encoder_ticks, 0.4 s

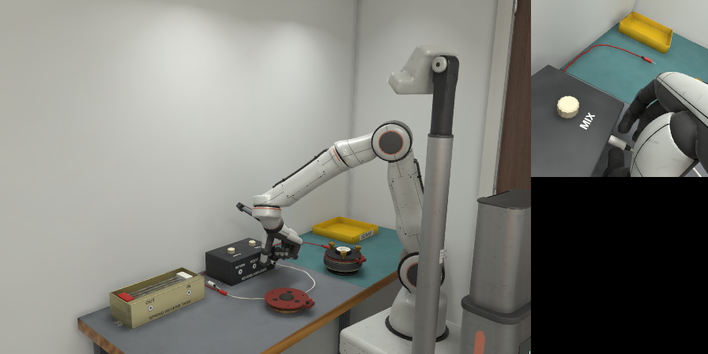R joints -33 9 118 -66 74 120, 550 129 884, 25 5 -97, 21 -98 0, 11, tips 25 43 155, 25 90 157, 9 62 105, -14 58 93, -30 56 84. Torso joints 415. Camera -605 1065 1489, 77 -60 -20, -62 -79 1
1678,2155,3388,1295,2895,3413,11,25,43,155,25,90,157,9,62,105,-14,58,93,-30,56,84,415

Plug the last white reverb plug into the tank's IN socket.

1672,2136,3390,1296,2914,3396,12,25,43,155,25,91,157,9,62,105,-14,58,94,-30,56,84,415
